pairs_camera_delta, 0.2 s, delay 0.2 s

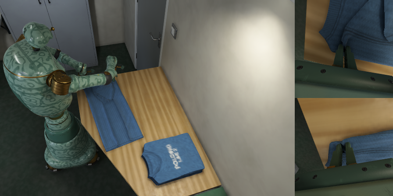R -292 -160 1886, -5 63 77, 41 72 -56, 10. L -511 -95 1818, -6 64 76, 42 71 -56, 5. Base. Camera 1381, 5 -64 -77

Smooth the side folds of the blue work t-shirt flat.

R: position x=+0 y=+2 z=+2 rotation rx=-0.1 ry=-0.1 rz=+0.0 grip=-5 | L: position x=+0 y=+1 z=+2 rotation rx=+0.2 ry=-0.2 rz=+0.2 grip=+1
